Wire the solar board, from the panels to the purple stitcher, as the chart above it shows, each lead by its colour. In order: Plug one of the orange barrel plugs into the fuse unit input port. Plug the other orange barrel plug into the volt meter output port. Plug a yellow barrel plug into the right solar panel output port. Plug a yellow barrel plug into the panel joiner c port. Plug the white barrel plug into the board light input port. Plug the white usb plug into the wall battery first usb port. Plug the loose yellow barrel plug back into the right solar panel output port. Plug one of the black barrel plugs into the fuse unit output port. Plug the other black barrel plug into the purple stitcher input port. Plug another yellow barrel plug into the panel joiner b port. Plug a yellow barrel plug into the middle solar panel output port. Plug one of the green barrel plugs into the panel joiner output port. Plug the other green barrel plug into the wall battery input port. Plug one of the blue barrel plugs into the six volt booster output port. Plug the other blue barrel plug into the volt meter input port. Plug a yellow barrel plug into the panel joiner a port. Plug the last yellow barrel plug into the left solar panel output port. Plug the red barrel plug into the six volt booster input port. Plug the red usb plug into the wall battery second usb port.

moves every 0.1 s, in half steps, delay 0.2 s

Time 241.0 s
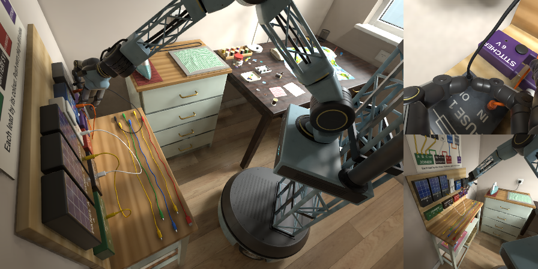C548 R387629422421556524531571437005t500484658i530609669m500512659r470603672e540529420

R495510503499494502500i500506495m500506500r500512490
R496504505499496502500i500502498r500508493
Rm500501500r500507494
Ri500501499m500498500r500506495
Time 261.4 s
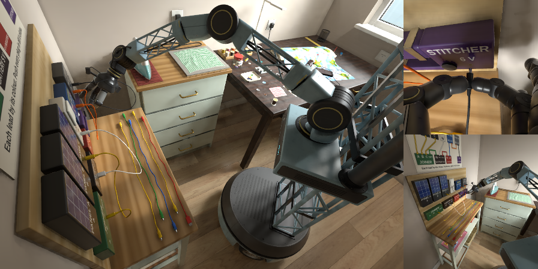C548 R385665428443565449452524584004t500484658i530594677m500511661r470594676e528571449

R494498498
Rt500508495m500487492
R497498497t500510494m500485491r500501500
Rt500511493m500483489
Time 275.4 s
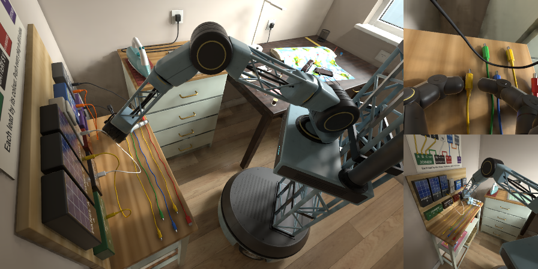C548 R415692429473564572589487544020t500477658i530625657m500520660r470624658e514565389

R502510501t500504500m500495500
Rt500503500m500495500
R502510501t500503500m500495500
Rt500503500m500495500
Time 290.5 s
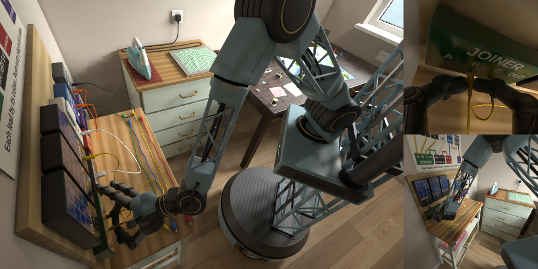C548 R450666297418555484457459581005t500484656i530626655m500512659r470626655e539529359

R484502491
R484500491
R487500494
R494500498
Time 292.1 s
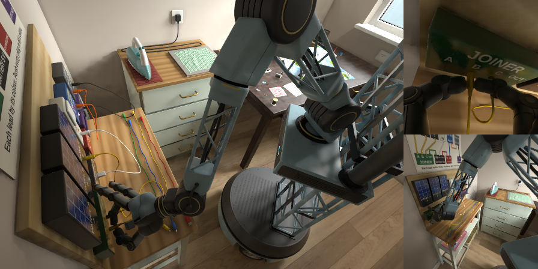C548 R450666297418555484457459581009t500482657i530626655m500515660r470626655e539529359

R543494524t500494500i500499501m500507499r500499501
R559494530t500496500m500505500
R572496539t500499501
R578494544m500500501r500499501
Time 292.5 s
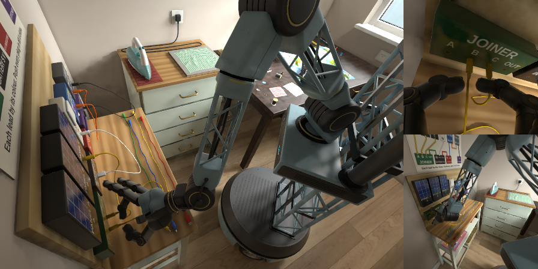C548 R460665302418555484457459581019t500477657i530625656m500520659r470626656e542525362

R583494545e521474518
R583496545e520476517
R578496544e519478511
R560496531e516484506
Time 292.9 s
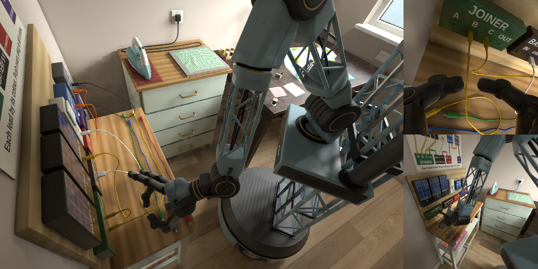C548 R477663311418555484457459581019t500478658i530625656m500520660r470625657e547519366

R540498521e510492504
R518500513
hold
R500500500
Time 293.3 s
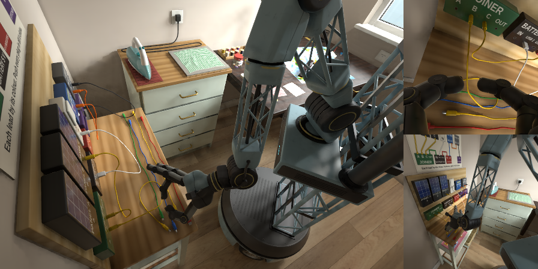C548 R487663316418555484457459581019t500478658i530625656m500520660r470625657e549516367

hold
Rt500499500m500501500
R500500500497502497500
R502502501495504493500
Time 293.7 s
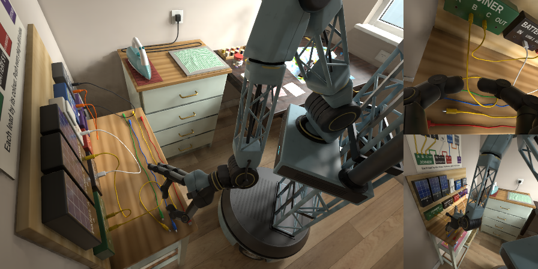C548 R487663316418555484457459581019t500478658i530625656m500520660r470625657e549516367

R506502502491506489500t500499500m500501500
R509502502486508485500
R512504505482508479500
R512506508478510473500
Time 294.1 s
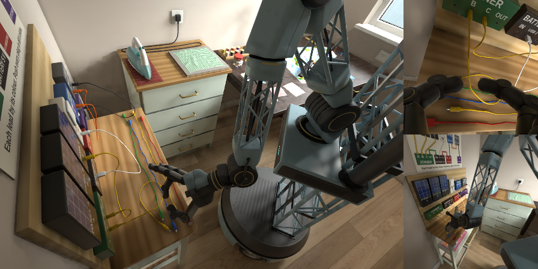C548 R488664316422560484458468585021t500477658i530625656m500521660r470625657e550514370

R512506508477512472500
R512506505477512472500
R514506505478512470500
R513506506480514472500
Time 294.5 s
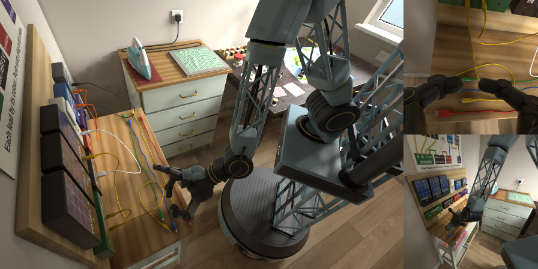C548 R491665318433571479462491592022t500477658i530625656m500521660r470625657e553511379

R512506505480514472500
R510508506481514470500
R512506508481516470500
R513506506482516469500
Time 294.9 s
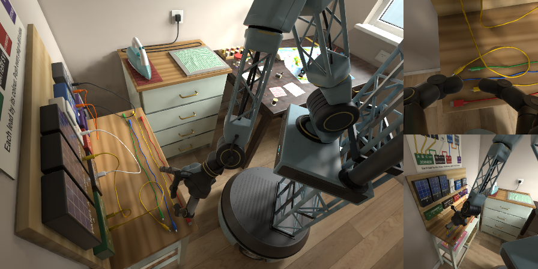C548 R494667319446580474473513595022t500477658i530625656m500521660r470625657e554510387

R510508506484516470500
R512508505484516470500
R513508506485516468500
R510508506485516468500
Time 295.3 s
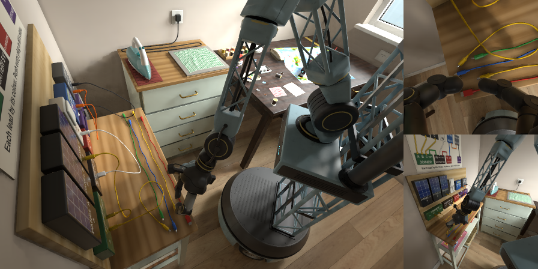C548 R497669320461587469491530595022t500477658i530625656m500521660r470625657e555509391

R512508505488518468500
R510508506488518468500
R510506504489518470500
R509508508491518468500
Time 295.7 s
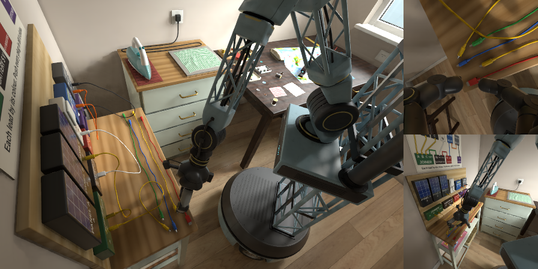C548 R499671321476590465509538592022t500477658i530625656m500521660r470625657e556508388

R507508504492518467500
R504510501492518467500
R500512500494518468500
R496514499494516468500
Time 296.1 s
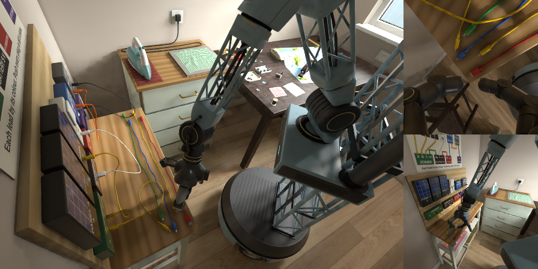C548 R502673322494591459534540585022t500477658i530625656m500521660r470625657e556509376

R493514496495516466500
R490514496498518466500
R493512496498518466500
R494512495498516466500
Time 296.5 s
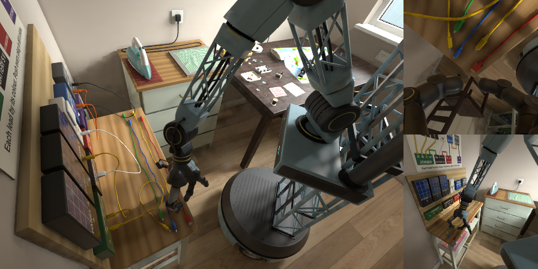C548 R501676321511589455554532577022t500477658i530625656m500521660r470625657e550515371

R491514495498516466500
R491514495499516467500
R493514496500516466500
R491514495500516466500
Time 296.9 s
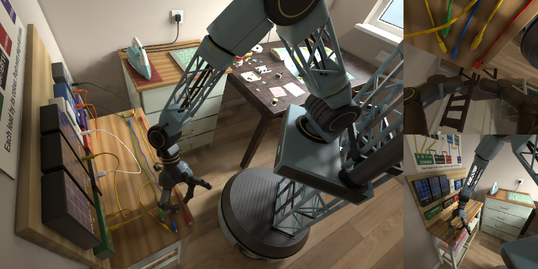C548 R500678320525584452569519570022t500477658i530625656m500521660r470625657e544521368

R484514491501514469500
R476512487501512472500
R468512482503510476500
R459514477501508480500
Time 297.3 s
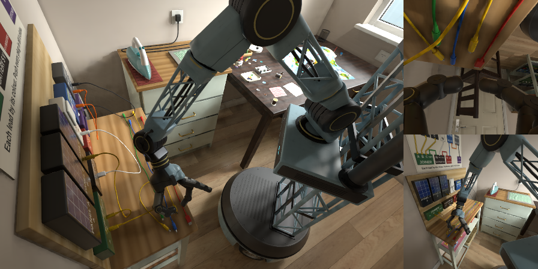C548 R496681318540576449580498561022t500477658i530625656m500521660r470625657e534533365

R456512475501506487500
R459508477501504493500
R470504482500502497500
R481504489498502499500
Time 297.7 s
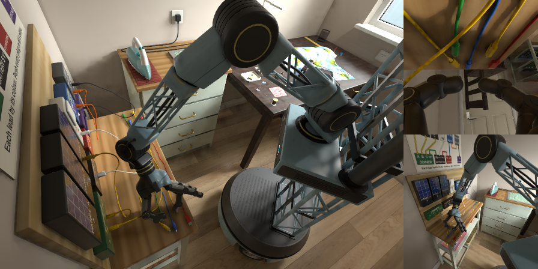C548 R488683313547572448581488557022t500477658i530625656m500521660r470625657e527543361

R490500496
hold
R500500500
R500500500500500500500
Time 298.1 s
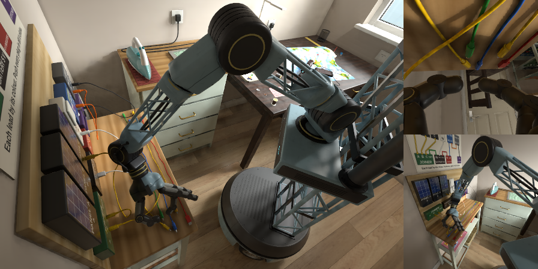C548 R485684311547571448582488556022t500477658i530625656m500521660r470625657e526546361

hold
hold
hold
hold
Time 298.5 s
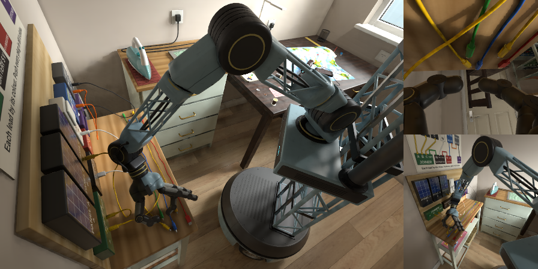C548 R485684311547571448582488556022t500477658i530625656m500521660r470625657e526546361

hold
R502506494
R504512490
R506522481500498500500
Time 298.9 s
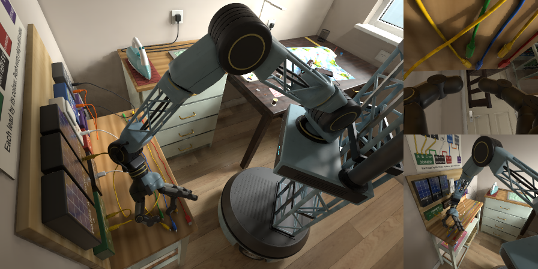C548 R485684311547571448582488556022t500477658i530625656m500521660r470625657e526546361

R507526477
R506528478
R505526486
R502522491
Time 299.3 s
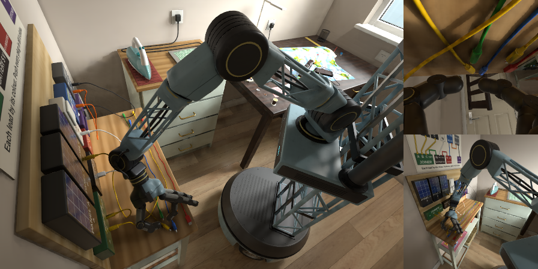C548 R486690306547571448581487557022t500477658i530625656m500521660r470625657e524550358

R501518496
R501514498
R500508500
R502508501
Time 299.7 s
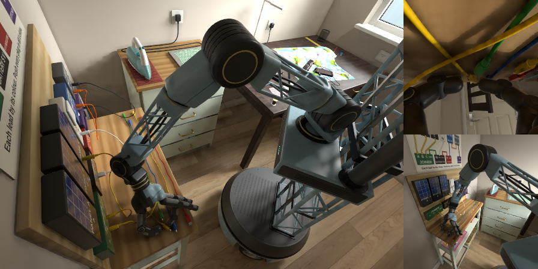C548 R486693305547571448581488557021t500477658i530625656m500521660r470625657e523552357

hold
hold
Rt500500502m500498500
R502508501t500504501m500495500
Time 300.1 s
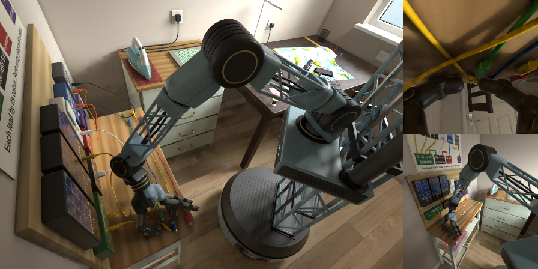C548 R486694305547571448581489557021t500477657i530625656m500521660r470625657e523553357

R502510501m500495500
R503512503m500495500
Rt500503501m500495500
Rm500495500
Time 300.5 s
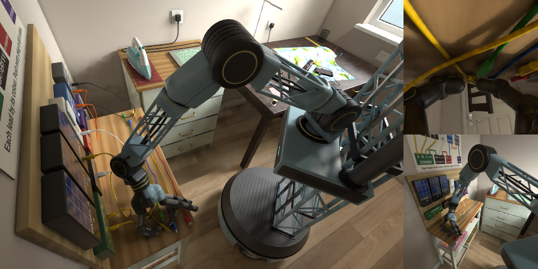C548 R486694305546572448581489557013t500480657i530625656m500517660r470625657e523553357

Rm500495499
Rt500503501m500494499
R505504504t500501500i500499501m500496498
R505498504t500506498i500494505m500489494r500495505
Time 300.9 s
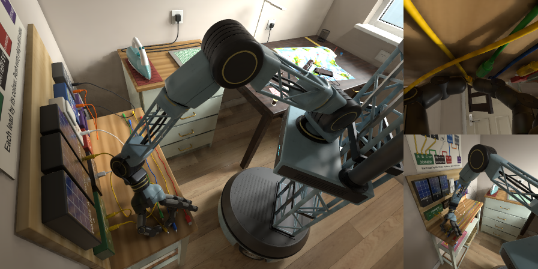C548 R486694305546572448581489557007t500482657i530625656m500512660r470625657e523553357

R504490501t500511494i500493506m500481488r500493506
R503480500t500512494i500493506r500493506
R502472501t500509496i500492506m500486492r500492506
R502468501t500507497i500492506m500489494r500492506
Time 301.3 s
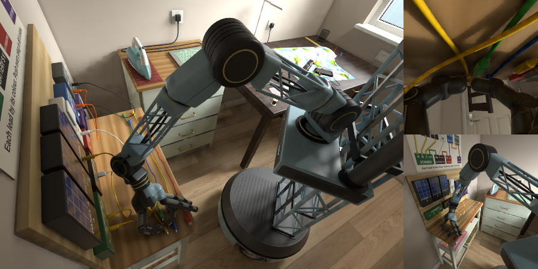C548 R487692305547571448581488557004t500482657i530619662m500510660r470619662e524551357

R502468501i500492506r500492506
R502472501i500492505r500492505
R502482501i500492505r500492505
Ri500492505r500492505
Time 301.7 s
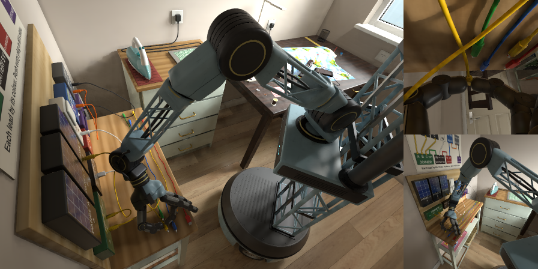C548 R487686305547571448581488557004t500483658i530611668m500510661r470611668e526547357

Ri500492505r500492504
hold
hold
Rr500496502
